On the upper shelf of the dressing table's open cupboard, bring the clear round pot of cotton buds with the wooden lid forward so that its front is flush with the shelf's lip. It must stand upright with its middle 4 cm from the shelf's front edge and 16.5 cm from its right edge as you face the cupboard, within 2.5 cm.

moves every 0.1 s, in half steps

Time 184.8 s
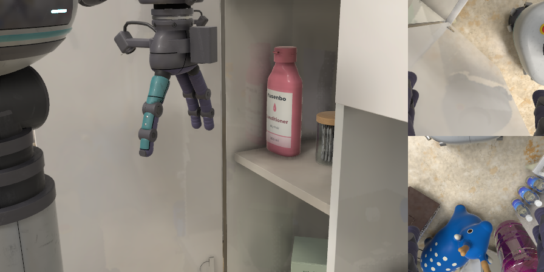C516 R493530363500600500550500587083t500450596i508549597m492549597e459452336 L486530475500600500450500413083t500550596i508451597m492451597e503447440

hold
Le487490507
Le470474519
Le458468526
Le455470527
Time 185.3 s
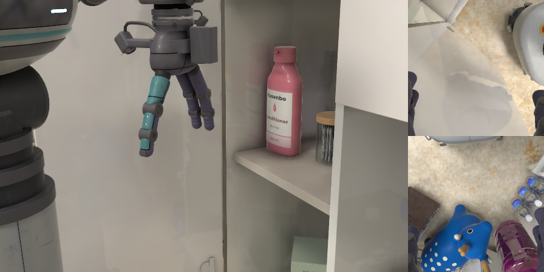C516 R493530363500600500550500587083t500450596i508549597m492549597e459452336 L486530475500600500450500413083t500550596i508451597m492451597e498443444

Le458476526
Le461480523
L500500500e467484521
L510510498503496499500e483496516
L522520496506490496500e496504516
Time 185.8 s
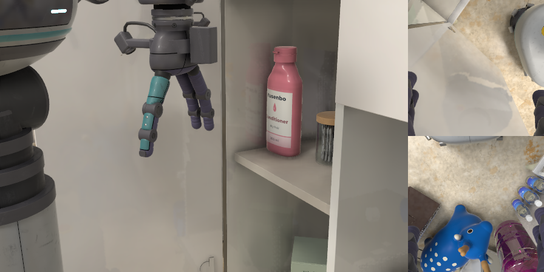C516 R493530363500600500550500587083t500450596i508549597m492549597e459452336 L488532475501600502452502412083t500550596i508451597m492451597e489438450

L537526494513482496500e503508517
L546526494521476495500e505510516
L554522491522474496500e511512510
L560518488522472496500e520514501
L565516483523470494500e534518486
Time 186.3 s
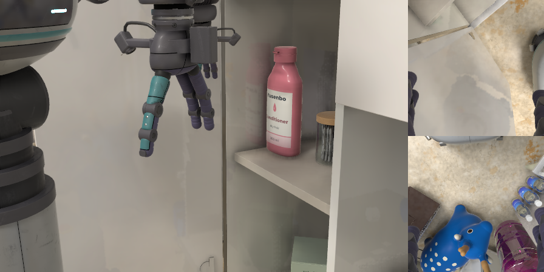C516 R493530363500600500550500587083t500450596i508549597m492549597e459452336 L501538473502598520473520406083t500550596i508451597m492451597e492441452

L564516476521468495500e549522460
L565516473521468490500e551526452
L565516473520470488500e545528456
L561516477520474483500e533526470
L553514484520478479500
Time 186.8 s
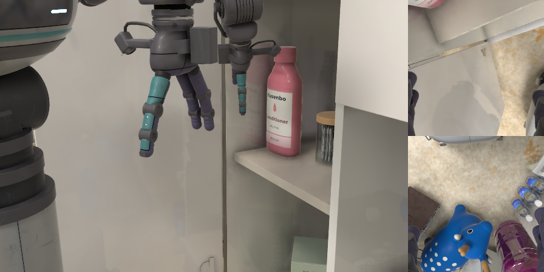C516 R493530363500600500550500587083t500450596i508549597m492549597e459452336 L517542467504593537499537407083t500550596i508451597m492451597e503448442

L545514491518482473500
L538514495516486468500
L533516497515492465500
L528516498512494463500
L521518499508496462500
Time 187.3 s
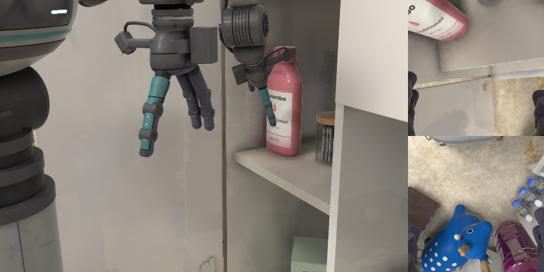C516 R493530363500600500550500587083t500450596i508549597m492549597e459452336 L527546466524582552522547415083t500550596i508451597m492451597e507456448

L516520499507498461500
L512520499504500462500
L507518499501502462500
L502516501499504462500
L500514504498504461500
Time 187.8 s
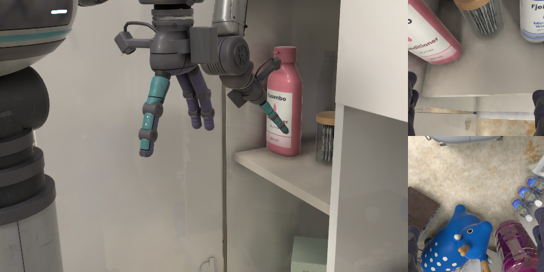C516 R493530363500600500550500587083t500450596i508549597m492549597e459452336 L530551466554566553538537415083t500550596i508451597m492451597e509468458

L499512506498504461500
L498508508497504462500
L499504511497506462500
L500502513497506462500
L499500515495506462500e480546535
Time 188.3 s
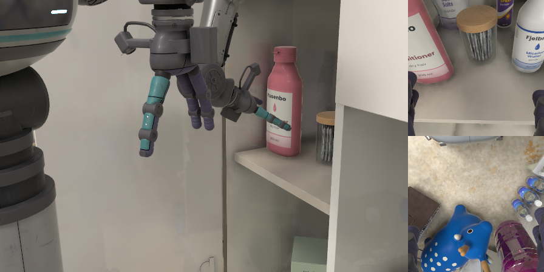C516 R493530363500600500550500587083t500450596i508549597m492549597e459452336 L530552468574547549544521413083t500550596i508451597m492451597e508480466

L499498515494506463500e474542538
L497496514493506465500
L496496512494506468500
L495498509495506475500
L496500507495504484500
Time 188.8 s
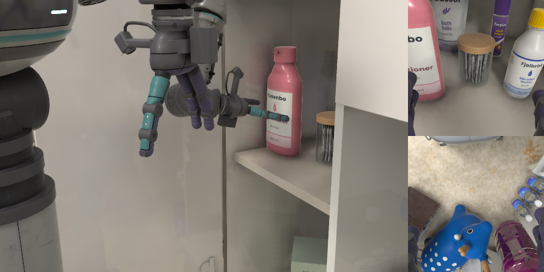C516 R493530363500600500550500587083t500450596i508549597m492549597e459452336 L530551472587524542543502410083t500550596i508451597m492451597e502489473

L498500504497502492500
hold
hold
L512504504500498500500
L524508510
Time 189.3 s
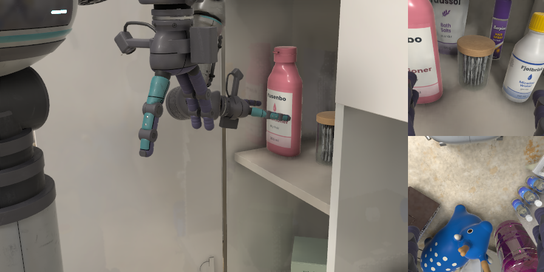C516 R493530363500600500550500587083t500450596i508549597m492549597e459452336 L531552473588522542543500410083t500550596i508451597m492451597e501491474

L543514517501494498500
L560520524502492496500
L568524525502492496500
L564524524499492497500
L551518519499494497500
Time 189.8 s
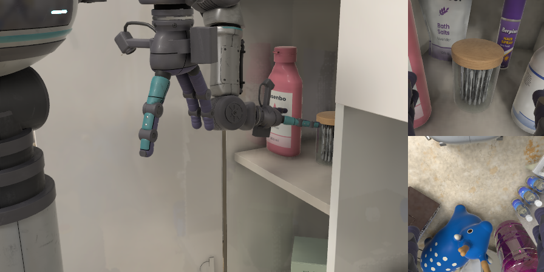C516 R493530363500600500550500587083t500450596i508549597m492549597e459452336 L547557479586520548549500413083t500550596i508451597m492451597e505494469

L534512513501496498500
L517506506
hold
hold
L500498500
L502498501
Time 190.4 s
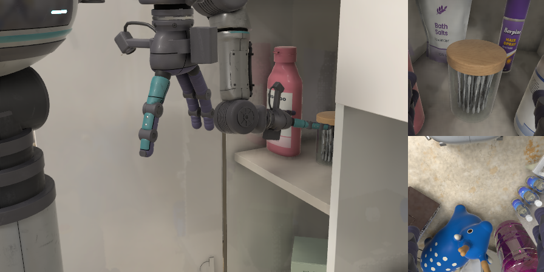C516 R493530363500600500550500587083t500450596i508549597m492549597e459452336 L550559480585519549550500413083t500550596i508451597m492451597e507496467

L508504506
L517512511499500502500
L531520518496500507500
L541524525495498511500
L543524526495498509500
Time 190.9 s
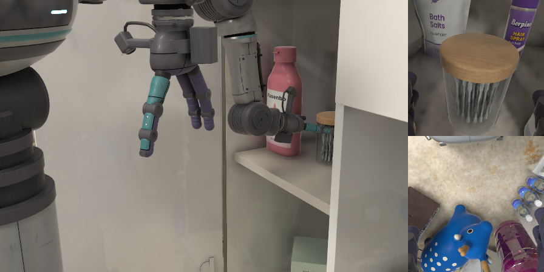C516 R493530363500600500550500587083t500450596i508549597m492549597e459452336 L556562484584524549550500414083t500550596i508451597m492451597e508498464

L540522523496500507500
L535518520
L528514516499500502500t500498500i500502500m500502500
L522510514t500497501i500502501m500502501
L517506511t500491503i500507502m500507502
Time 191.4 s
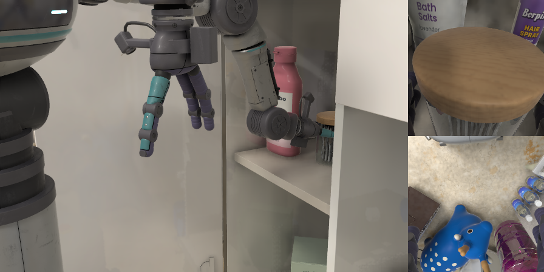C516 R493530363500600500550500587083t500450596i508549597m492549597e459452336 L565567489583527548550500414083t500548597i508452597m492452597e509504460

L510502507t500499500i500501500m500501500
L504500502t500494501i500505501m500505501
Lt500503498i500498499m500498499
Lt500498500i500502500m500502500
Lt500502499i500498499m500498499
Lt500498499i500502499m500502499
Lt500497499i500503499m500503499
Lt500496499
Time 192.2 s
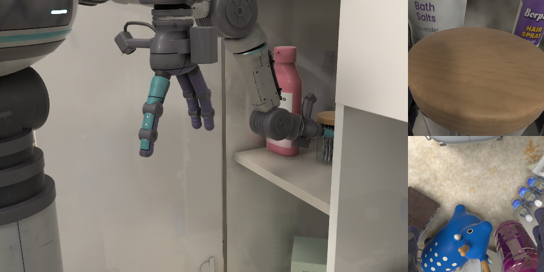C516 R493530363500600500550500587083t500450596i508549597m492549597e459452336 L566567490583527548550500414071t500541596i508459597m492459597e509505459

Lt500497500i500504500m500504500
Lt500497500i500505500m500505500
Li500505500
Lt500502500i500505500m500499500
Lt500494501i500503501m500504501
Lt500486501i500508501m500510501
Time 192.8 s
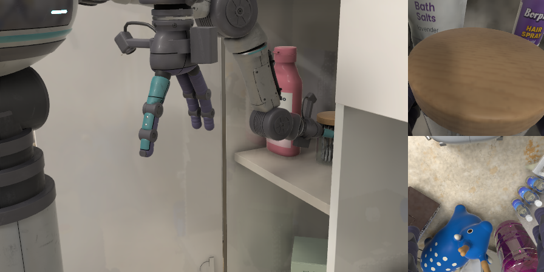C516 R493530363500600500550500587083t500450596i508549597m492549597e459452336 L566567490583527548550500414069t500541596i508463597m492461597e509505459

Lt500479501i500512501m500515501
Lt500482500i500514500
L500496500t500482500i500515500m500516500
L500490500
L500486500i500515500
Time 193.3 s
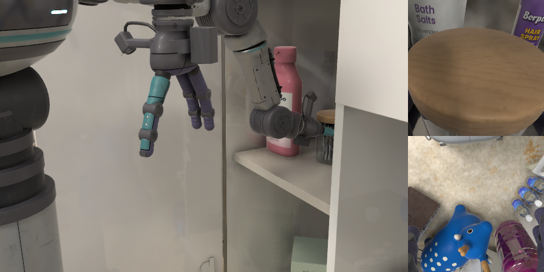C516 R493530363500600500550500587083t500450596i508549597m492549597e459452336 L566566489583527548550500414065t500538597i508463597m492462597e509504460

L499484502
hold
L500494500
hold
hold
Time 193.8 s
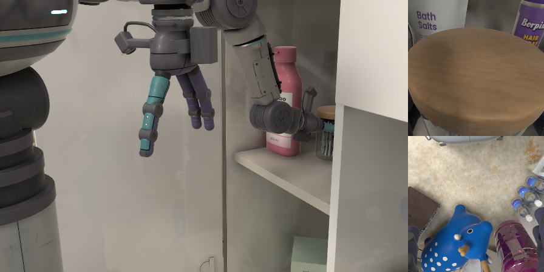C516 R493530363500600500550500587083t500450596i508549597m492549597e459452336 L566565490583527548550500414065t500538597i508463597m492462597e509502461

L490500493
L477500484
L462498474
L448498465
L440498458
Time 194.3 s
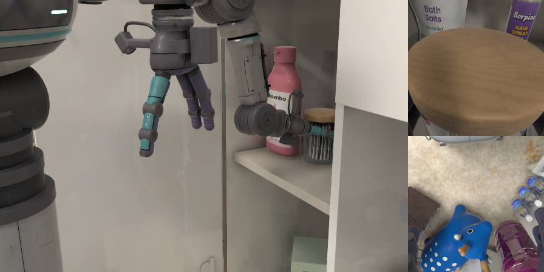C516 R493530363500600500550500587083t500450596i508549597m492549597e459452336 L559564484583527549550500414065t500538597i508463597m492462597e509499463

L438500455
L446502457
L459504461
L474508471
L485510481
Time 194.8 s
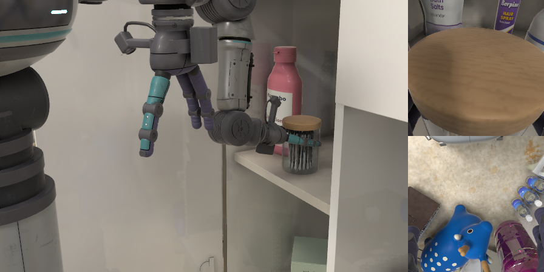C516 R493530363500600500550500587083t500450596i508549597m492549597e459452336 L546566474583527549550500414065t500538597i508463597m492462597e509499462

L492512489
L495512493
hold
L498502499
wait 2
Lt500486500i500511500m500512500
Lt500495500i500504500m500504500
Lt500501500i500499500m500499500
hold
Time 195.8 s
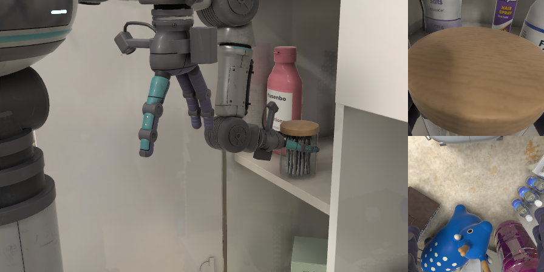C516 R493530363500600500550500587083t500450596i508549597m492549597e459452336 L545568472583527549550500414067t500539596i508462597m492461597e510501460

L500500500i500499500m500499500
Lt500500501
Lt500502500i500497500m500497500
Lt500506500i500494500m500494500
Lm500495500
hold
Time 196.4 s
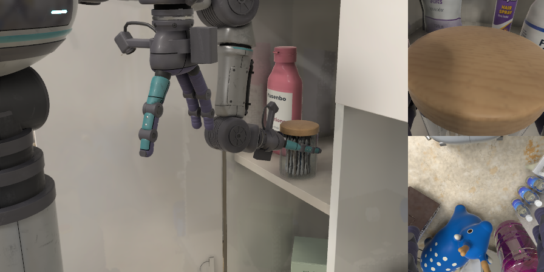C516 R493530363500600500550500587083t500450596i508549597m492549597e459452336 L545568472583527548550500414079t500546596i508456597m492455597e510501460

hold
hold
L498498499i500499500m500499500
L490496493t500503500i500496500m500497500
L478494486m500497500
L462488478
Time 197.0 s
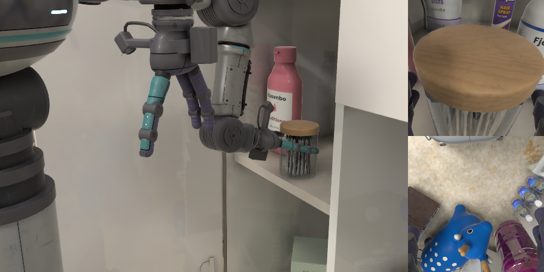C516 R493530363500600500550500587083t500450596i508549597m492549597e459452336 L543567471583527548550500414083t500549596i508451596m492451596e510501461

L451482473
L443474467
L439470465
L452472471
L467480481
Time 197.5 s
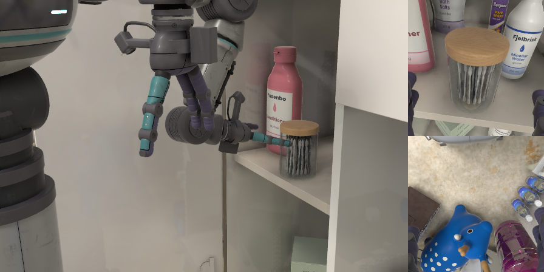C516 R493530363500600500550500587083t500450596i508549597m492549597e459452336 L528560462583527548550500414083t500550596i508451596m492451596e510500461

L482490491
L495496497
hold
hold
hold
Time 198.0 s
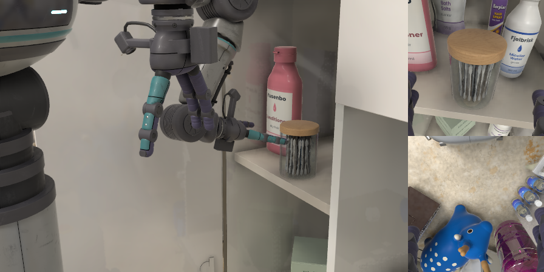C516 R493530363500600500550500587083t500450596i508549597m492549597e459452336 L527559462583527548550500414083t500550596i508451596m492451596e510499461

hold
hold
hold
hold
hold
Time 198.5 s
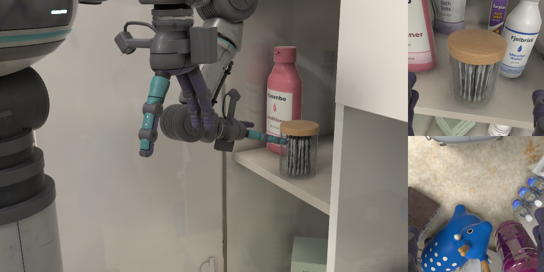C516 R493530363500600500550500587083t500450596i508549597m492549597e459452336 L527560462583527548550500414083t500550596i508451596m492451596e510499461

done
